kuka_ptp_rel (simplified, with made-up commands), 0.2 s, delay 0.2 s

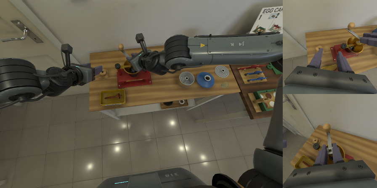R joints 103 33 -108 115 -38 -31 -52, 557 -2 1023, 64 43 -64, 56 -83 0, 21. L joints 119 56 -118 131 -48 -25 -43, 513 173 1041, 65 -26 -72, -37 -93 0, 47. Torso joints 465. Base. Camera 212 -7 1490, 31 -4 -95, -13 -99 0

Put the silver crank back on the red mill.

R: PTP_REL {A1 -0.71, A2 -0.09, A3 -0.35, A4 -0.15, A5 0.78, A6 -0.58, A7 -0.67}
R: GRIP(0.0)
